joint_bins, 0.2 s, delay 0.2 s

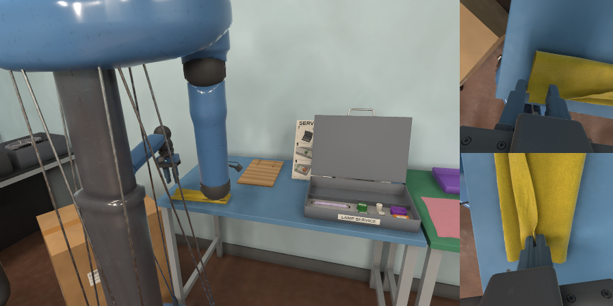R joints -20 -1 101 0 -103 -87, 398 -98 23, -6 -2 -100, 96 29 -6, 2. L joints -12 -6 116 5 -108 19, 383 133 77, 1 -8 -100, 10 -99 8, 30. Torso joints 707. Base. Camera -648 -550 647, 87 33 -35, 34 -94 -6

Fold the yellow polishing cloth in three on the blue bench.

128 128 130 128 125 128 13 128 128 128 128 128 128 81 128 128 128 128
